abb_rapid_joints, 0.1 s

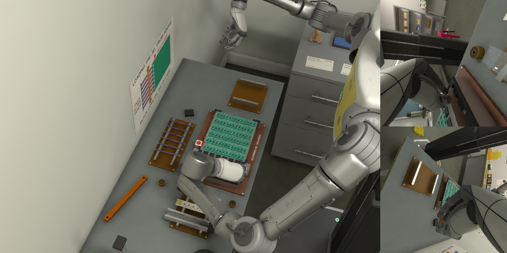R joints 21 55 -1 95 97 -100 -136, 582 -429 211, 56 35 -76, -75 60 -28, 13, tips 16 36 135, 25 65 135, 7 65 135, -11 44 71. L joints 32 36 -55 79 -77 91 17, 402 75 54, -10 -66 -74, 100 -8 -6, 0, tips 17 -40 134, 17 -60 135, 7 -47 76, -11 -44 67. Torso joints 820. Base. Camera 318 1043 1465, 17 -62 -77, -96 -28 1
T_ROB_R: MoveAbsJ [20.7,54.9,-1.0,95.2,97.3,-99.9,-136.5], vmax, fine, tool0;
T_ROB_R: g_MoveTo 12.7;
T_ROB_R: Set_thumb [16.1,36.0,134.5];
T_ROB_R: Set_index [25.3,64.5,135.5];
T_ROB_R: Set_middle [6.8,65.3,135.5];
T_ROB_R: Set_ring [-10.7,43.7,71.2];
T_ROB_L: MoveAbsJ [32.1,35.7,-54.6,79.1,-77.0,91.0,16.7], vmax, fine, tool0;
T_ROB_L: g_MoveTo 0.0;
T_ROB_L: Set_thumb [16.9,-40.3,134.0];
T_ROB_L: Set_index [17.4,-60.3,135.4];
T_ROB_L: Set_middle [6.8,-46.8,76.1];
T_ROB_L: Set_ring [-10.9,-44.1,67.5];
Set_torso [820.3];
Set_base [0.0,0.0,0.0];

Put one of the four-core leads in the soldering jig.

T_ROB_R: g_MoveTo 12.1;
T_ROB_R: Set_thumb [16.2,35.9,134.3];
T_ROB_R: Set_index [25.1,65.2,135.4];
T_ROB_R: Set_middle [6.9,64.9,135.5];
T_ROB_R: Set_ring [-10.7,43.7,71.3];
T_ROB_L: MoveAbsJ [31.5,35.2,-54.2,77.2,-75.9,91.5,13.1], vmax, fine, tool0;
T_ROB_L: Set_thumb [16.9,-41.7,133.9];
T_ROB_L: Set_index [17.3,-58.7,134.2];
T_ROB_L: Set_middle [6.8,-46.8,76.0];
T_ROB_L: Set_ring [-10.9,-44.1,67.7];
Set_base [0.1,0.0,0.0];
